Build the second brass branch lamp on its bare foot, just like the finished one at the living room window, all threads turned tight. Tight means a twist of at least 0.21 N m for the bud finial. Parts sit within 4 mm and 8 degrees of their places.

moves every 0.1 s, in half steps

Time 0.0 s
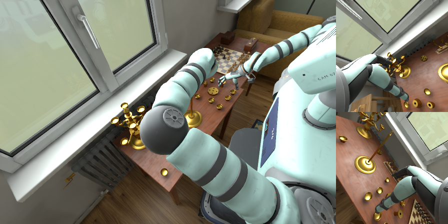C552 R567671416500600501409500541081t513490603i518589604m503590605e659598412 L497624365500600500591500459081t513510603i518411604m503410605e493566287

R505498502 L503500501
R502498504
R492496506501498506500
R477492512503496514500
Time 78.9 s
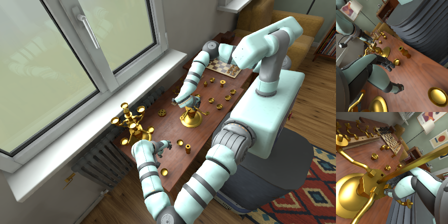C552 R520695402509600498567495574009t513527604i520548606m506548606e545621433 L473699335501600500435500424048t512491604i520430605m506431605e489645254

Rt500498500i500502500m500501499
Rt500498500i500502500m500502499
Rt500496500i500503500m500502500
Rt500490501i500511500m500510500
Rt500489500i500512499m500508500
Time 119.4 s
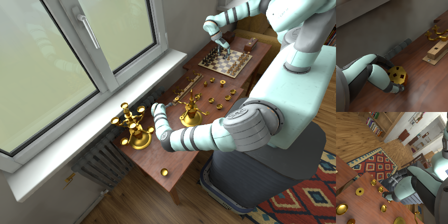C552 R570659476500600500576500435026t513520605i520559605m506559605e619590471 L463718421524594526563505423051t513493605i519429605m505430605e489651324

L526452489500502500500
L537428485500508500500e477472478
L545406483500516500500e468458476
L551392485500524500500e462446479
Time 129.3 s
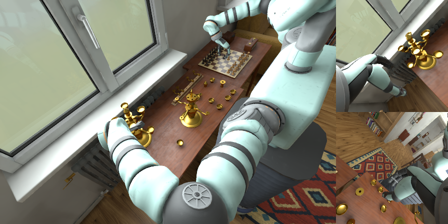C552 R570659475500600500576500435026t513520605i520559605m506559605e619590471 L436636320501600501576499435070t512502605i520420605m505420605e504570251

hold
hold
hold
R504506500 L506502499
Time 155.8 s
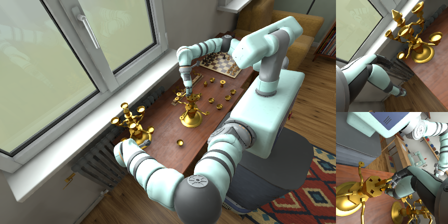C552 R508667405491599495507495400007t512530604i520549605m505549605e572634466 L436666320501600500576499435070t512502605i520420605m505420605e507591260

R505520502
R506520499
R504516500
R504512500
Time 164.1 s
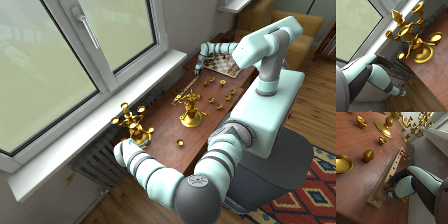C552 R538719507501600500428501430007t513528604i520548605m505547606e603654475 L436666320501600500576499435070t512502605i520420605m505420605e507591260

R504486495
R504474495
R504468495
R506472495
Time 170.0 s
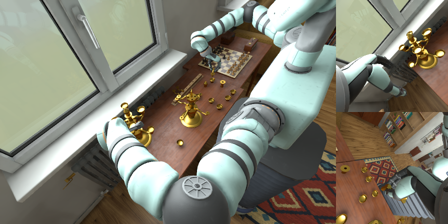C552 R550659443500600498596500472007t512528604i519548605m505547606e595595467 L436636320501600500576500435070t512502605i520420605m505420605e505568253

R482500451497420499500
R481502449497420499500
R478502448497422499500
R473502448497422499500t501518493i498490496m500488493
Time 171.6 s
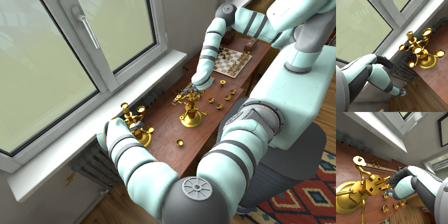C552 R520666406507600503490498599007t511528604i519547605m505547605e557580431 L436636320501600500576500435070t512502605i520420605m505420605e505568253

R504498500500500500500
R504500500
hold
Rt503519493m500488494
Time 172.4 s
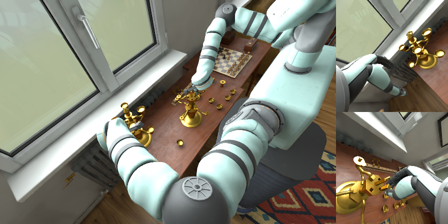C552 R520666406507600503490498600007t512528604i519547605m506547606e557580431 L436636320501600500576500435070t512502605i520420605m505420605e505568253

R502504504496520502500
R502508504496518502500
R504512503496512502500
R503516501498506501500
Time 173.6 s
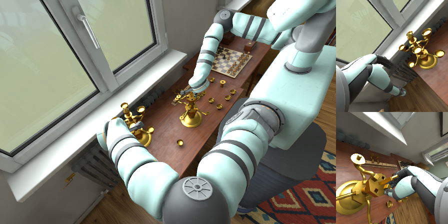C552 R519672407506600499502500600007t512528604i519547605m506546606e556586432 L436636320501600500576500435070t512502605i520420605m505420605e505568253

hold
Rt502515495i499493497m499492495
Rt501505499i500498500m500497499
Rt500499500i500501500m500501500
Rt500499500i500501500m500501500
Rt500499500i500502500m500502500
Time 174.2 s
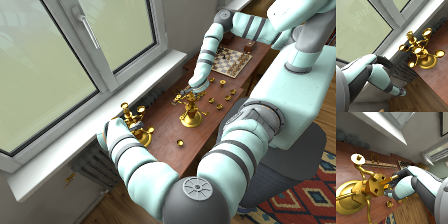C552 R519672407506600499502500600010t512526605i519549605m506548606e556586432 L436636320501600500576500435070t512502605i520420605m505420605e505568253

Rt500498500i500502500m500502500
Rt500495500i500506500m500507500
Rt501491500i500511500m500513499
Rt501491499i500512500m500510499
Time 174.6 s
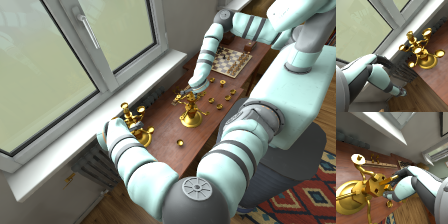C552 R519672407506600499502500600025t512520605i519556605m506557605e556586432 L436636320501600500576500435070t512502605i520420605m505420605e505568253

Ri500510500m500505500
R504498500t500499500i501506500m499500500
R504484500t500503500i501501500m500499500e502502504
R504470500t500504501i500496501m500499500
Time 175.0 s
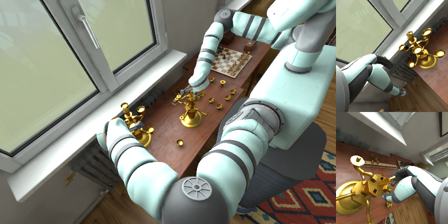C552 R519669407506600499502501600031t513518604i520563605m505559605e556586432 L436636320501600500576500435070t512502605i520420605m505420605e505567253

R504470500
R506474499i500496500
R506484499t500501500
hold
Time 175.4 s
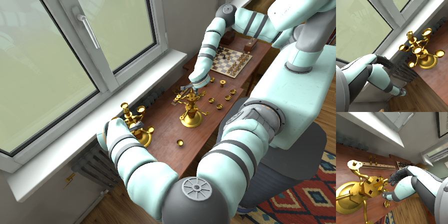C552 R520665407506600499502501600026t513520605i520559605m506559605e557582433 L436636320501600500576500435070t512502605i520420605m505420605e504567253

R503500501
hold
hold
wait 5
R522486507500514500500
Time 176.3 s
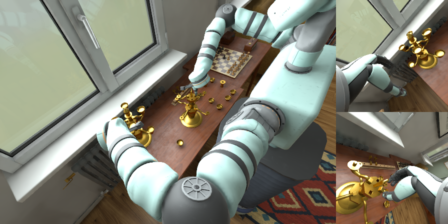C552 R520665407506600499502500600026t513520605i520558605m506559605e557582433 L436636320501600500576500435070t512502605i520420605m505420605e504567253

R537472515500532500500
R545464522501552502500
R548460527501568502500
R543464532500574500500
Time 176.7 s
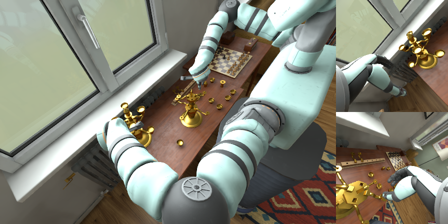C552 R528657411504600498538500593026t513520605i520558605m506559605e562579438 L436636320501600500576500435070t512502605i520420605m505420605e504567253

R534472532500576500500
R525482530500578500500e515526528
R517488529500578500500e513532529
R514492531502576499500e513534525
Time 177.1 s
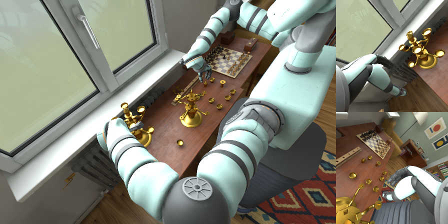C552 R532653418501600496582501557026t513520605i520558605m506559605e568582447 L436636320501600500576500435070t512502605i520420605m505420605e505568253

R509494531502576499500
R507498530502578499500
R502500530502576499500
R498502530500576500500
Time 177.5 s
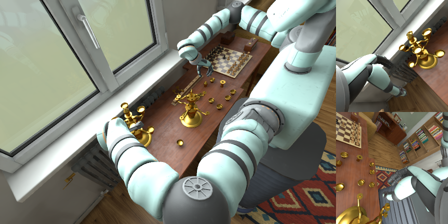C552 R533651425500600498600500501026t513520605i520558605m506559605e574589454 L436636320501600500576500435070t512502605i520420605m505420605e505567253

R496504531501576502500
R494506532502576499500
R492506533502574499500
R489506535500574500500
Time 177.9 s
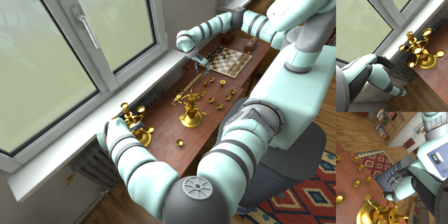C552 R530652432499600499584500446026t513520605i520558605m506559605e581598460 L436636320501600500576500435070t512502605i520420605m505420605e505568253

R487506536500576500500e513550507
R487508536502576499500
R485508537502574499500
R487506536500566500500
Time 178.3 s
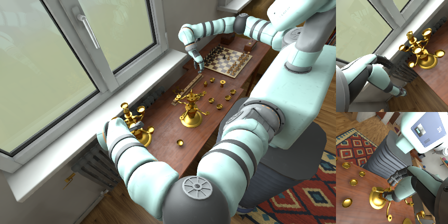C552 R526654441500600500541500409026t513520605i520558605m506559605e588608464 L436636320501600500576500435070t512502605i520420605m505420605e505567253

R490502532500556500500
R492500524500542500500
R497500515500526500500
R501500506501512502500
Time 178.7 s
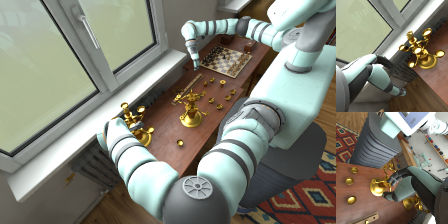C552 R523654447501600500509500400026t513520605i520558605m506559605e593612465 L436636320501600500576500435070t512502605i520420605m505420605e505567253

R503500501501504502500
hold
hold
R505502497 L505500497
R505512497e474504493 L505510497e475538504
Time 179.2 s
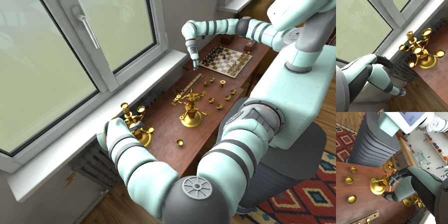C552 R523654447500600500507500400026t513520605i520558605m506559605e593612465 L436636320501600500576500435070t512502605i520420605m505420605e505567253

R505530497e474512498 L504528500e475548508
R504544500e473524500 L504542500e474556511
R504550503e473530500 L504548498e474558511
R504546500e474532502 L504544498e476556510
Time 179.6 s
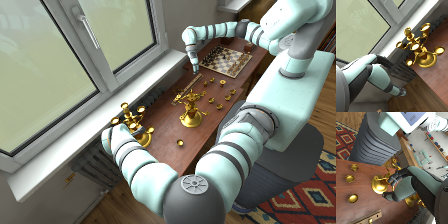C552 R523663447500600500508500400026t513520605i520558605m506559605e593617467 L436645320501600500576500435070t512502605i520420605m505420605e504573255

R505538497e475532504 L506538499e479552511
R505526497e478528505 L508526498e483548511
Re478514500 L507508496e485540506
R506498499
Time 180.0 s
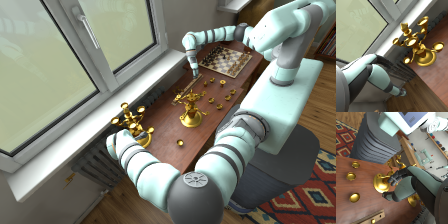C552 R522669447500600501508501400026t513520605i520558605m506559605e593622470 L436652320501600500576500435070t512502605i520420605m505420605e506578257

hold
hold
hold
R496520505500512500500
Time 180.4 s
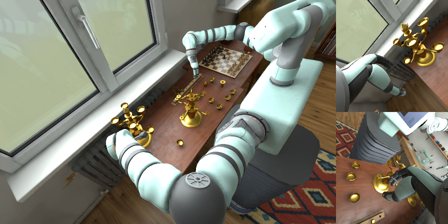C552 R523669447500600500508500400026t513520605i520558605m506559605e593622470 L436651320501600500576500435070t512502605i520420605m505420605e506577257

R486538512500526500500
R477560521500540500500
R472578528500552500500
R468592534500556500500
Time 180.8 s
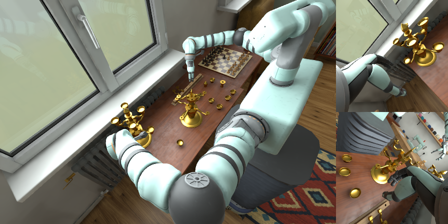C552 R517681452501600500479500402026t513520605i520558605m506559605e593630469 L436651320501600500576500435070t512502605i520420605m505420605e506577257

R466598538501558502500
R465596536501556502500
R466588535501550502500
R471574531501540502500
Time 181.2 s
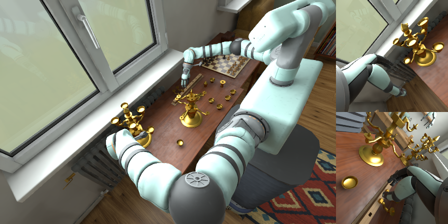C552 R508702460502600499442500418026t513520605i520558605m506559605e591642465 L436651320501600500576500435070t512502605i520420605m505420605e506577257

R476560524501532502500
R483542515503524501500
R491526509503514501500
R497512504502506504500
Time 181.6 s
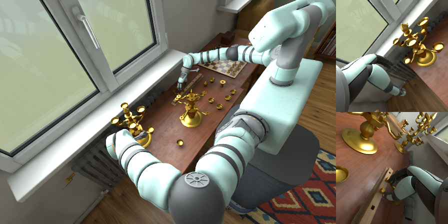C552 R503712464502600499429500430026t513520605i520558605m506559605e586648461 L436651320501600500576500435070t512502605i520420605m505420605e506577257

R504502498501504502500
hold
R505498497
hold
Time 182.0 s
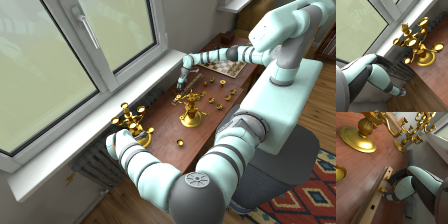C552 R503712465501600499427500431026t513520605i520558605m506559605e586648460 L436651320501600500576500435070t512502605i520420605m505420605e506577257

hold
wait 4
R505498497
hold
hold
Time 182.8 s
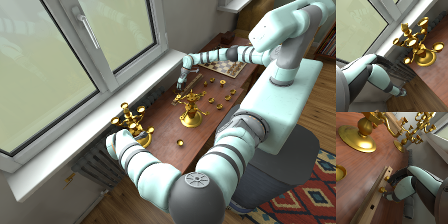C552 R503712465501600499428500431026t513520605i520558605m506559605e586648460 L436651320501600500576500435070t512502605i520420605m505420605e506577257

R507512496m500499500
R507526496
R506528499
R508522498
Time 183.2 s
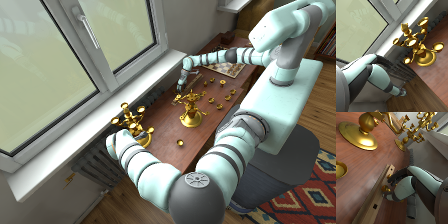C552 R503717465501600499428500431025t513520605i520558605m506558605e584650458 L436651320501600500576500435070t512502605i520420605m505420605e506577257

R509512495
hold
hold
hold
Rt500505500i500495500m500495500
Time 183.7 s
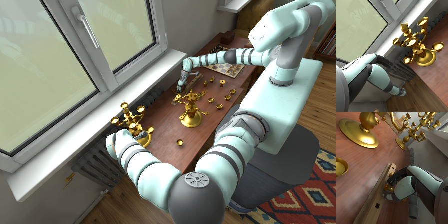C552 R503719465501600499428500431025t513520605i520558605m506558605e584651458 L436651320501600500576500435070t512502605i520420605m505420605e506577257

hold
Rt500505500i500495500m500495500
Rt500505500i500495500m500495500
Rt500505500i500495500m500495500
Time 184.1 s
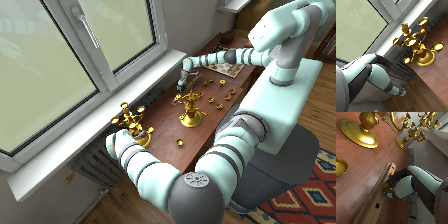C552 R503719465501600499428500431014t513526605i520552605m506552605e584651458 L436651320501600500576500435070t512502605i520420605m505420605e506577257

Rt500505500i500495500m500495500
Rt499500500i500495500
Rt500505498i499498499m500497498
Rt501513496i499495498m499494497
Rt502521492i498492496m499492495
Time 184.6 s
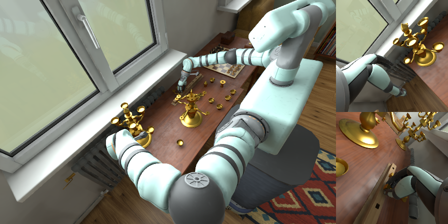C552 R503719465501600499428500431008t513528605i520549605m506549605e584651458 L436651320501600500576500435070t512502605i520420605m505420605e506577257

Rt502521491i498491496m499491495
Rm499490495
R506490495t502520492i498490496
R505478497
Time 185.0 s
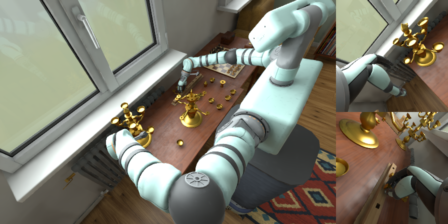C552 R503718465501600499428500431007t513529604i520549605m505549605e584651458 L436651320501600500576500435070t512502605i520420605m505420605e506577257

R505468497
R507468496
R507476496
R507486496
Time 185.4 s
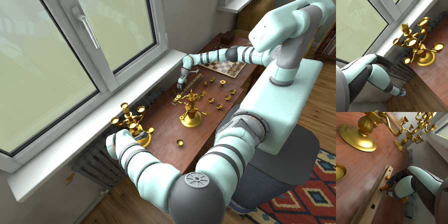C552 R503713465501600499428500431007t513529604i520549605m504549605e586648460 L436651320501600500576500435070t512502605i520420605m505420605e506577257

hold
hold
R505476484501498502500
R504452469501496502500
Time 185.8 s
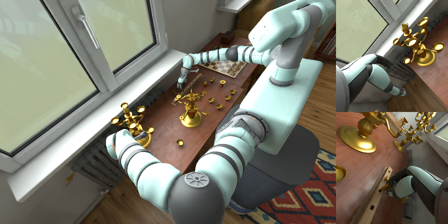C552 R503711464501600499428500431007t513529604i520549605m504549605e587647461 L436651320501600500576500435070t512502605i520420605m505420605e506577257

R503428453500490500500
R502410438500482500500
R502400425500474500500
R503398418498468501500
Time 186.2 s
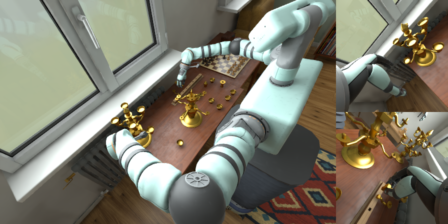C552 R502692451501600500437501422007t513529604i520549605m504549605e589639465 L436651320501600500576500435070t512502605i520420605m505420605e506577257

R503398415498460501500
R504402412498452501500
R506406407498442501500
R507410404498434501500
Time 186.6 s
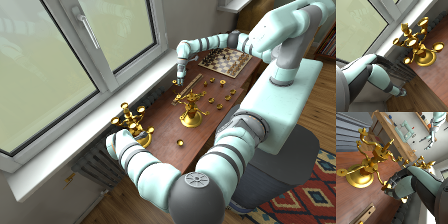C552 R502671432500600500468500405007t513529604i520549605m504549605e582627464 L436651320501600500576500435070t512502605i520420605m505420605e506577257

R509414403498428501500
R510422405497424499500
R512436410496420500500
R516448418496418502500
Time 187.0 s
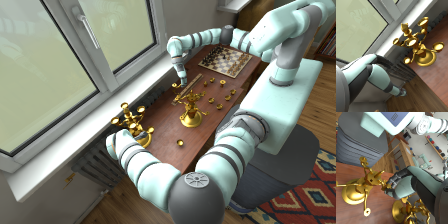C552 R503655412499600499524499403007t513529604i520549605m504548605e567615455 L436651320501600500576500435070t512502605i520420605m505420605e506577257

R519460427498420501500
R521472435497420499500
R523488445497420499500
R525504458497420499500
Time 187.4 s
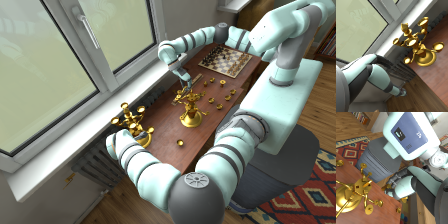C552 R506649398500600497576498435007t513529604i520549605m504548605e555604440 L436651320501600500576500435070t512502605i520420605m505420605e506577257

R529524474497422499500
R533542490497424499500 L506498499
R534558509497434499500
R532564522498448501500
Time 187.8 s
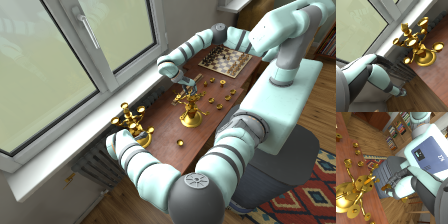C552 R511657396503600496599496485007t513529604i520549605m504548605e551600432 L436651320501600500576500435070t512502605i520420605m505420605e506577257

R525552523500464500500
R518536518500480500500
R514518509
R511506503500498500500
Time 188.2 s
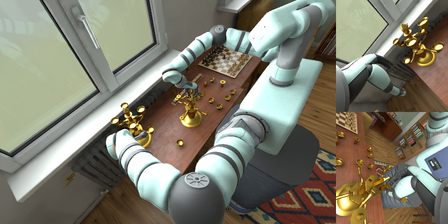C552 R514666400504600496600496503007t513529604i520549605m504548605e551602433 L436651320501600500576500435070t512502605i520420605m505420605e506577257

hold
R506500499
hold
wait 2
Rt501519493
